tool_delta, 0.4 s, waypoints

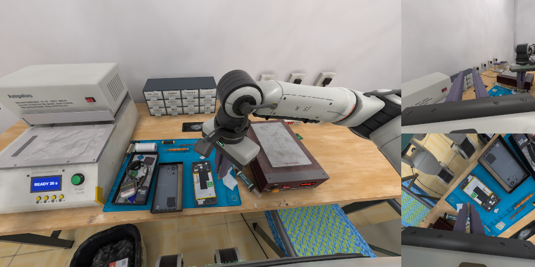R 62 371 201, 0 100 1, -63 0 78, 9. L -370 125 195, 62 -1 79, 79 0 -62, 24. Base. Head -5 46. Camera 480, 0 72 70, 100 0 0

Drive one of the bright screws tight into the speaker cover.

R520484500500500405491 L500500500 B500500500
